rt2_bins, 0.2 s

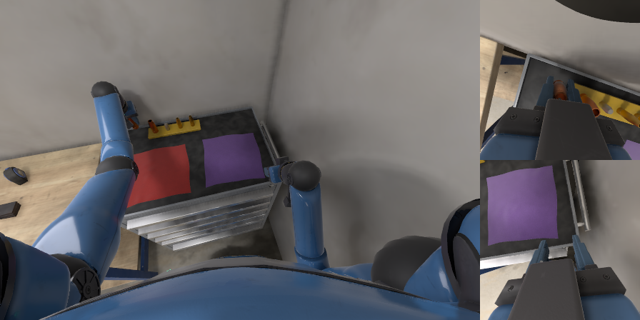R 434 -144 1069, 55 11 -82, 19 -98 0, 49. L 734 460 1036, 32 12 -94, 36 -93 0, 26. Base. Camera 101 -3 1657, 54 -3 -84, -5 -100 0

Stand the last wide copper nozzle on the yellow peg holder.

0 128 128 128 128 128 128 122 129 118 157 128 128 123 255 128 128 128
